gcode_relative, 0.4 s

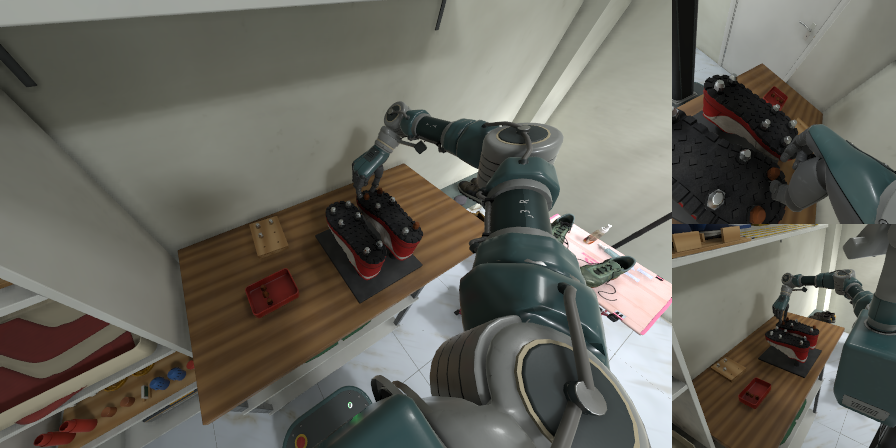R 540 -398 208, -1 0 -100, -2 100 0, 17, tips 15 25 124, 15 70 125, 6 44 74, -10 40 66, -22 39 60. Base. Head -30 49. Camera 121 -44 677, 57 -33 -76, -50 -87 0

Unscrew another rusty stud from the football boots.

G91 G1 X0.2 Y-0.8 Z-11.4 A-0.2 B-0.3 C-1.1 S10.8
M100 (thumb) 0.1 1.8 0.0
M100 (index) 0.2 -5.5 0.1
